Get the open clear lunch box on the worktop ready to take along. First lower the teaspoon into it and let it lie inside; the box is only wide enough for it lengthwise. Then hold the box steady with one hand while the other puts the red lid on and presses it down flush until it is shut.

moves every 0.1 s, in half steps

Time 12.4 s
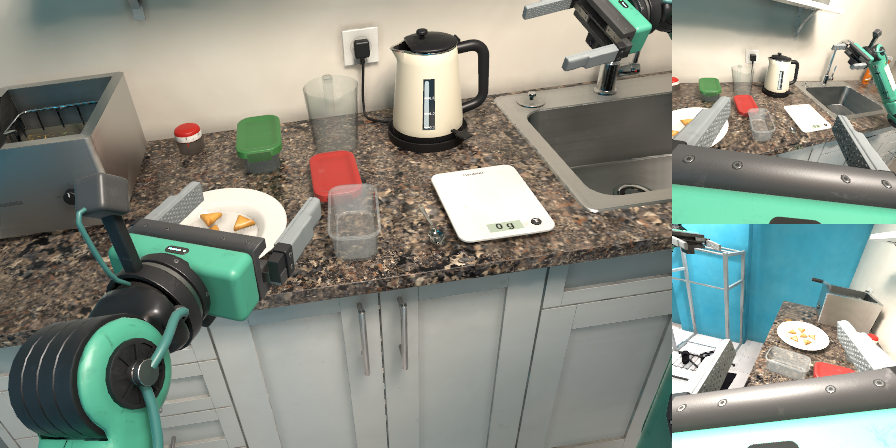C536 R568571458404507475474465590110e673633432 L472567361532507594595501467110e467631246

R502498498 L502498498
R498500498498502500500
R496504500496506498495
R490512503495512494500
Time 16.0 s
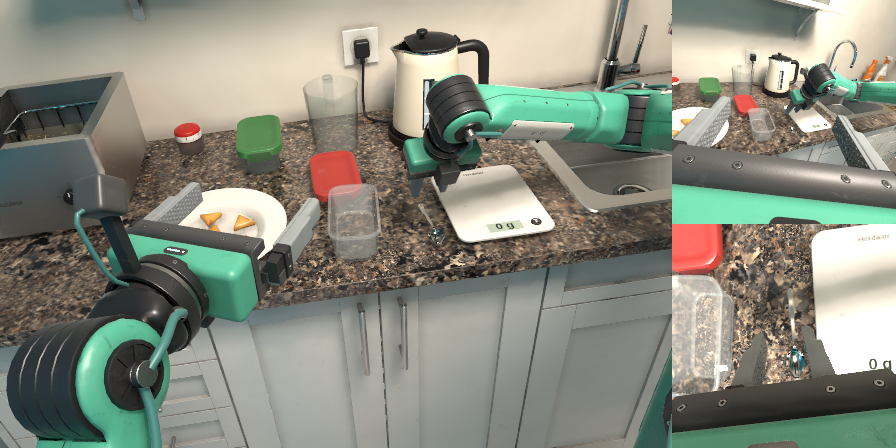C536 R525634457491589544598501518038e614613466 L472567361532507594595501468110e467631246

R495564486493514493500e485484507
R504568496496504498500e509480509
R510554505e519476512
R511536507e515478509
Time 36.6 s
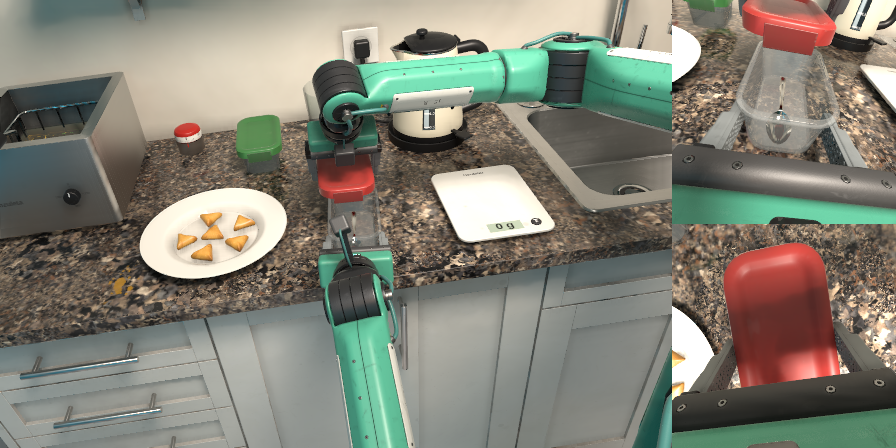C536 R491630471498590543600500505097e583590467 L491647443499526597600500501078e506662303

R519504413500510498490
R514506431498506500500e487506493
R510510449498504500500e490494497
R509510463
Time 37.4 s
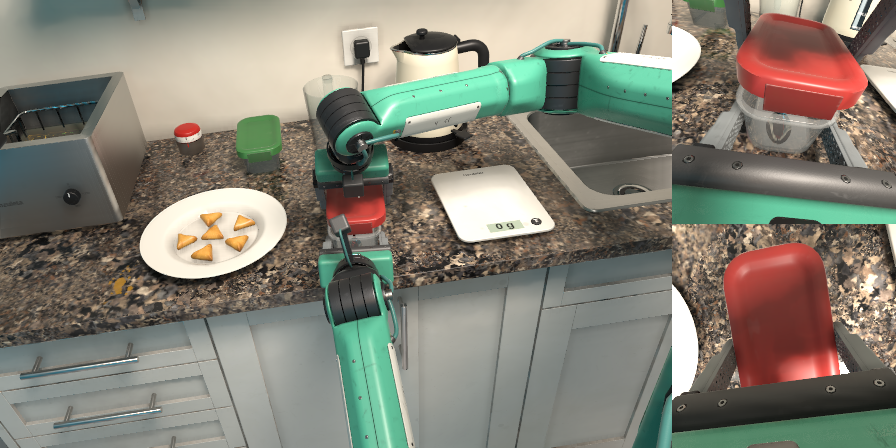C536 R494634455500591542600499501097e580591466 L491646444499526597600500501078e506662303

hold
hold
hold
R502502498494500505500
R502506500487502511500
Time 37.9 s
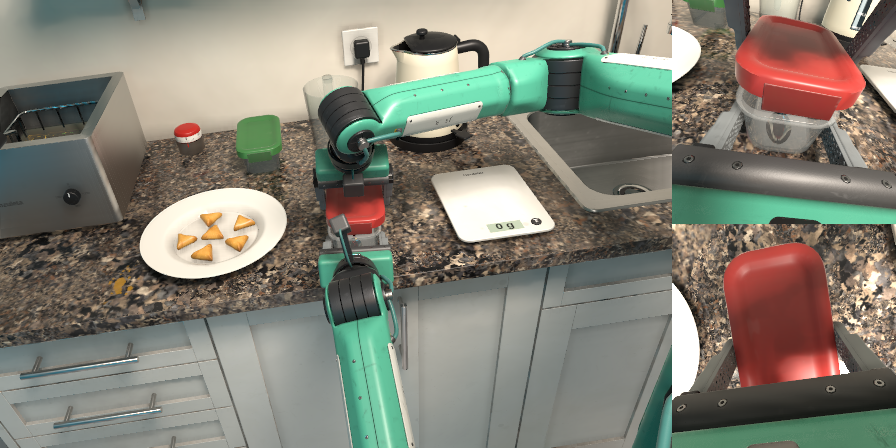C536 R494634455498592539600502500097e581592466 L491647443499526597600500501078e506662303

R504508500485502513500
R502506498487500511500
R496502496492500505500
R493502489
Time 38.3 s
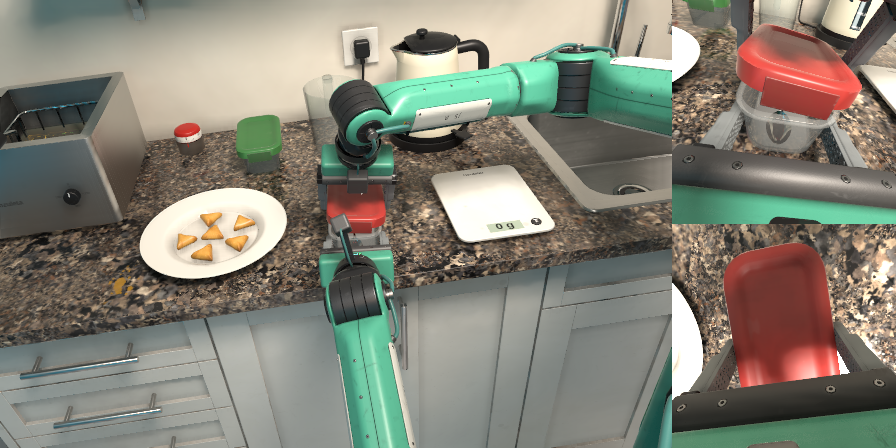C536 R494636456492595531600508499097e586594467 L492647444499526596600500501078e506662303

R491502487
R493500487
R497502492502500494500
R499504492503498490500
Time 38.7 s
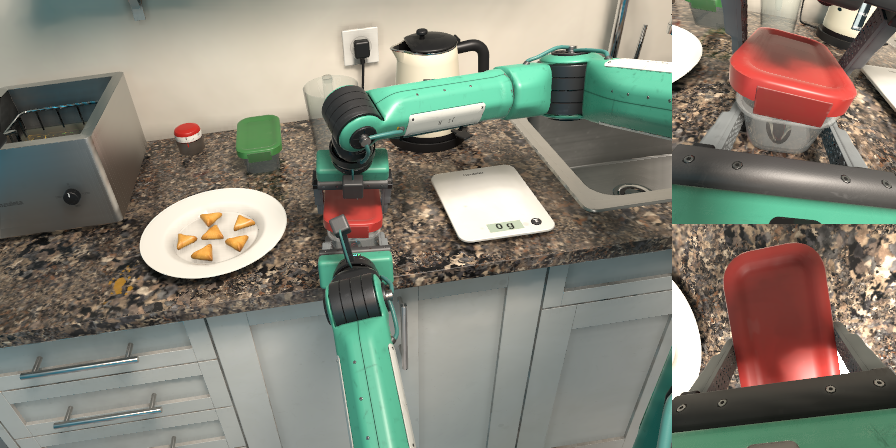C536 R493637454496594533600505499097e583594466 L491647443499526596600500501078e506662303

R499506492505498490500
R501506492507498491500
R500508494506500495500
R502508494508500499500
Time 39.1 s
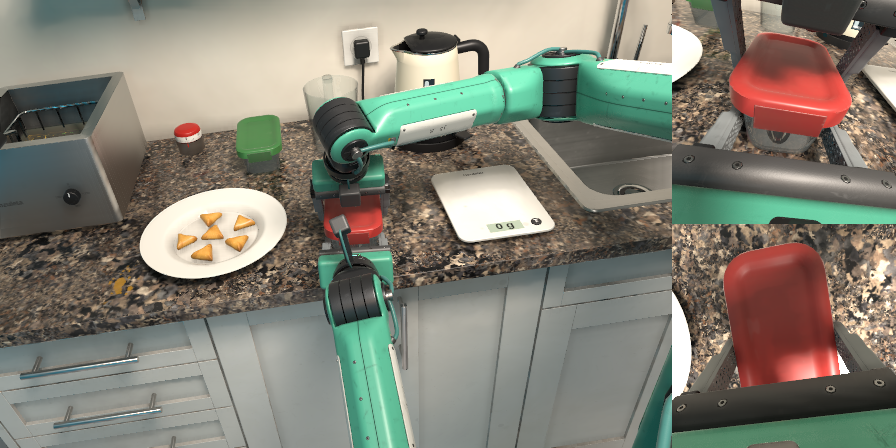C536 R493639454501592538600499500097e580594465 L491647443499526596600500501078e506662303

R502508496508500501500
R502508498508500503500
R502508498
R502508500500500500500
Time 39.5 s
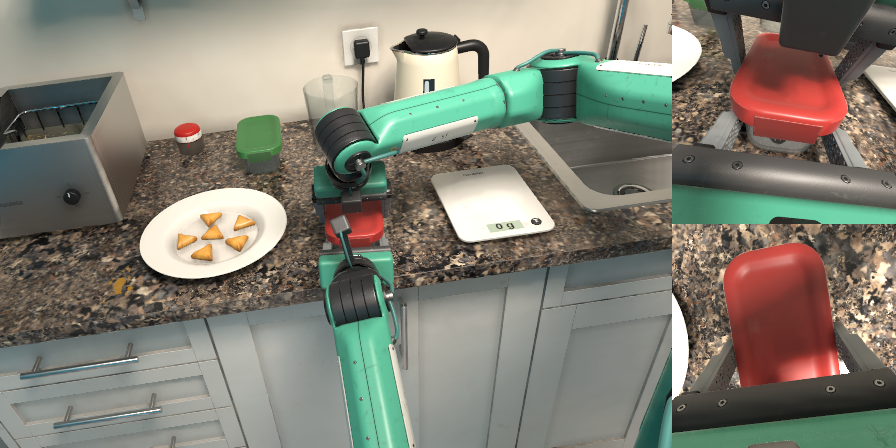C536 R493640454500590543600500500097e579595464 L491647443499526597600500501078e506662303

hold
hold
R500512500
R500516500
R502520500
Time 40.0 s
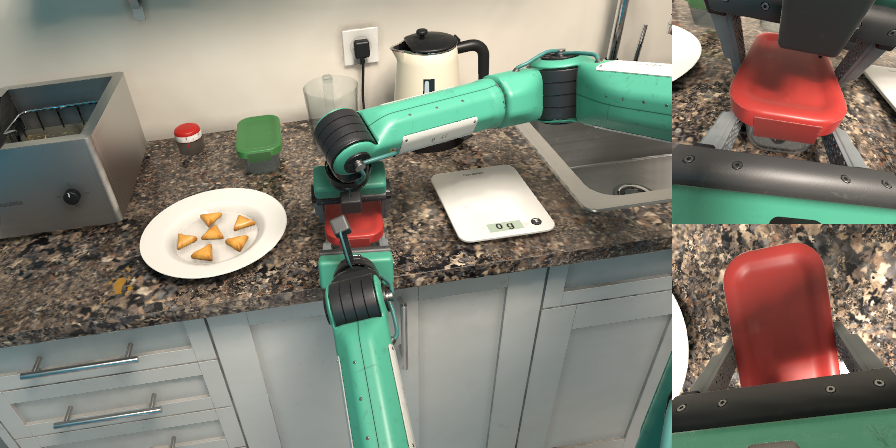C536 R493640454501590543600499500097e579595464 L491647443499526597600500501078e506662303

R502526498
R502530498
R502532498
hold
R502534500
hold
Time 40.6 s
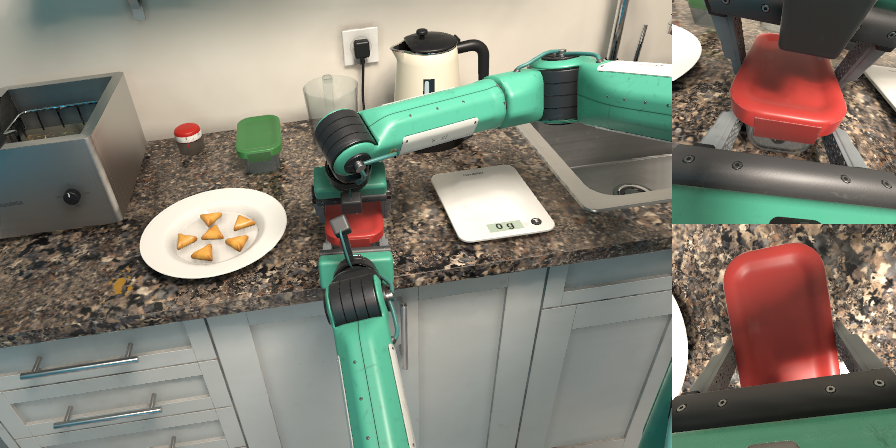C536 R493640454501590543600499500097e579595464 L491647443499526596600500501078e506662303

hold
R502524500
R500516500
R500506500
R500498500498500500513 L502496500502500500532
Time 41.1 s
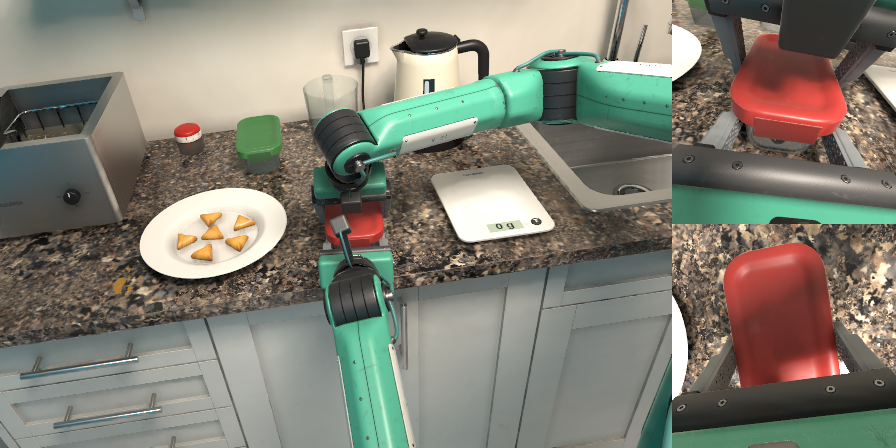C536 R493640454501590543600499500097e579595464 L491647443499526596600500501078e506662303

hold
R502496498
hold
R502494496 L500498494
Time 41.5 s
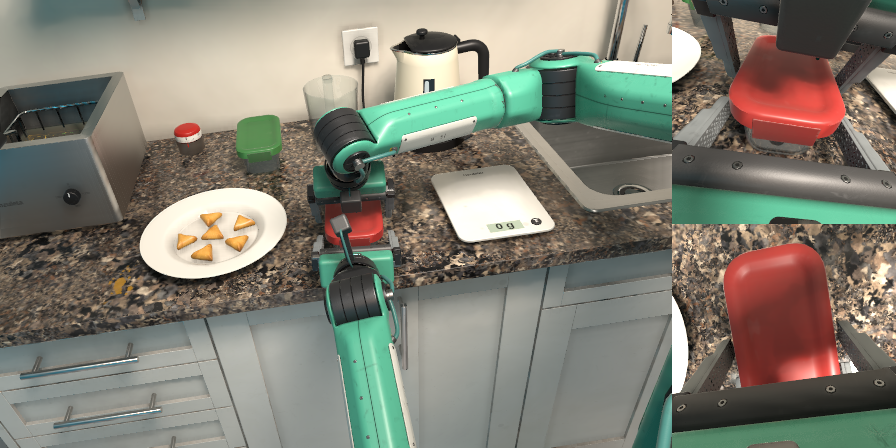C536 R493640454501590543600499500110e579595464 L492646444499526597600500501110e506662303

R500488498 L499498486
R500478498 L500498472
R502460496e498470506 L502496448
R506442496e495442510 L502490430
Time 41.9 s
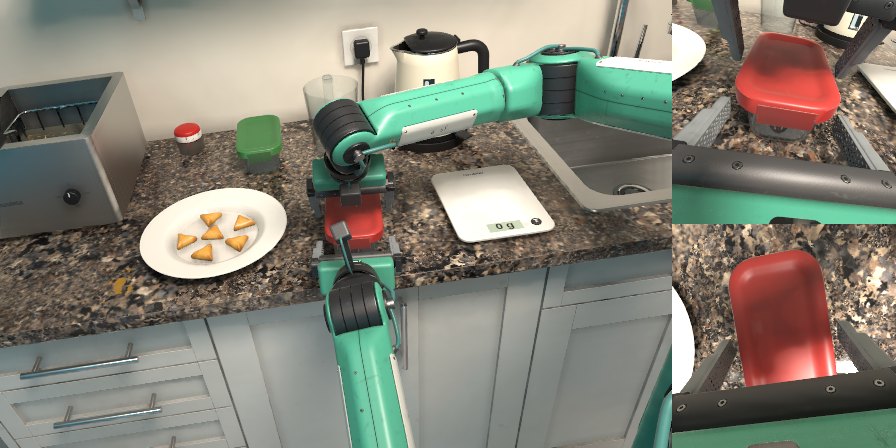C536 R493636454501591542600499500110e579591465 L492646438499526597600500501110e507663297

R519430493e509420517 L502486422
R533426489e519418518 L502484426
R539434489e525422516 L502486446
R537446491e523428510 L501490468
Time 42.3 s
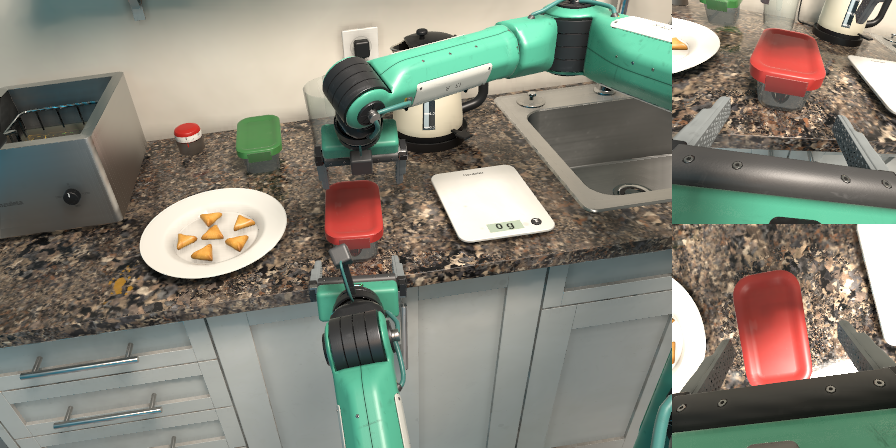C536 R499620453500590543600500500110e583574469 L492643423499526597600501501110e506665284

R527464494e516452505 L501496486
R516478495e508484503 L500498494
R508490497e506498502
hold
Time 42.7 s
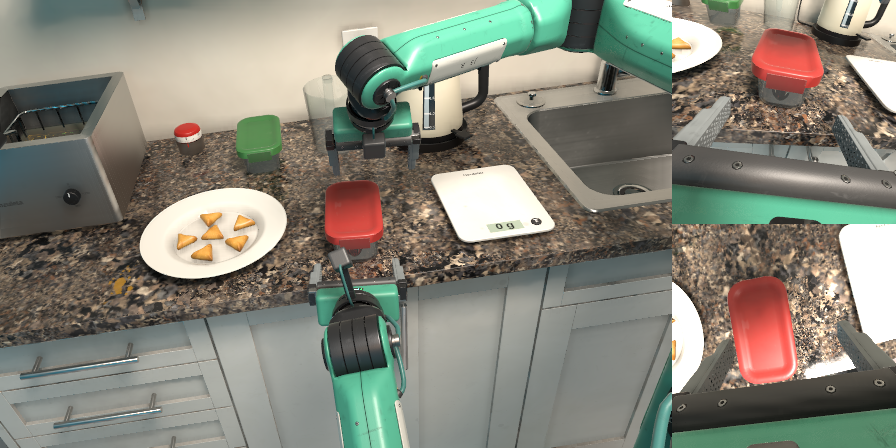C536 R503615452500590543600500500110e586567470 L492643421499526597600500501110e506665282

hold
hold
hold
L502498498
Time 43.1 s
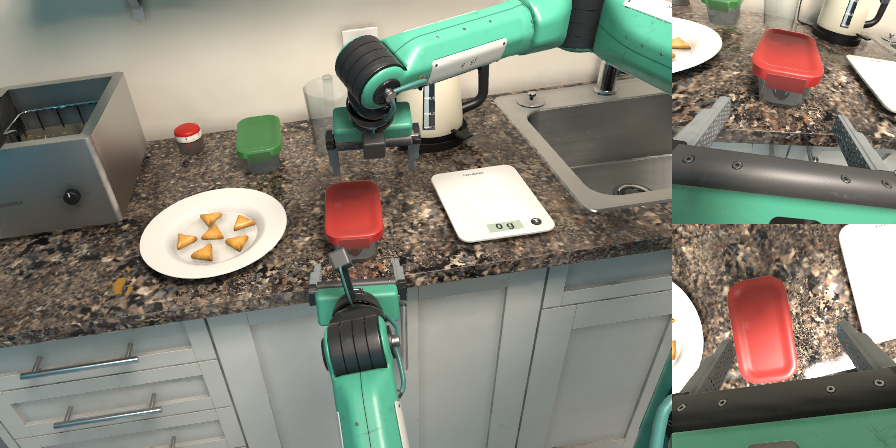C536 R503615452500591542600500500110e586567470 L492643421499526597600500501110e506665283

hold
hold
hold
hold
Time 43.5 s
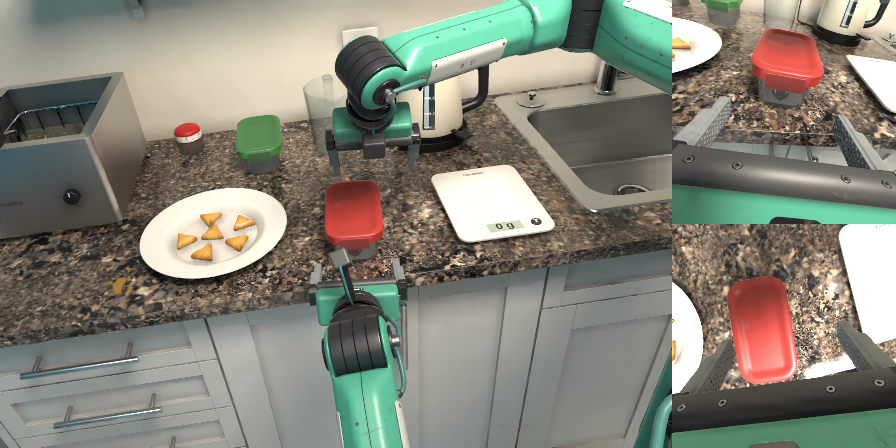C536 R503615452501591543600499500110e586567470 L492643421499526597600500501110e506665283

hold
hold
hold
hold
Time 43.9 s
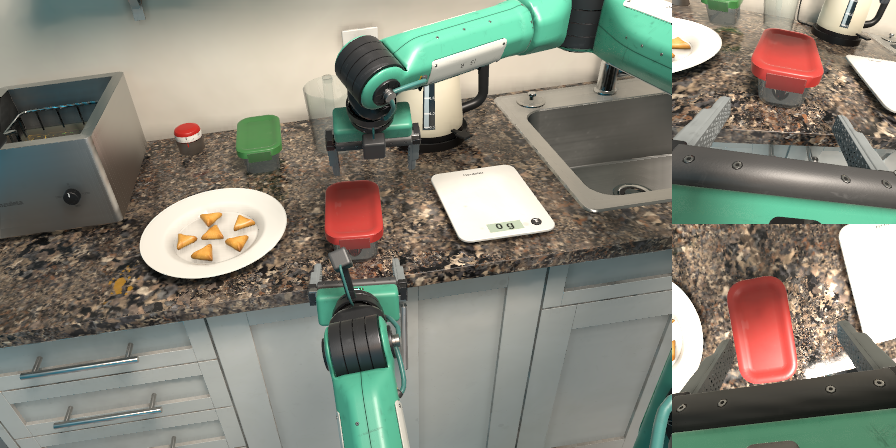C536 R503615452501591543600499500110e586567470 L492643421499526597600500501110e506665283

done
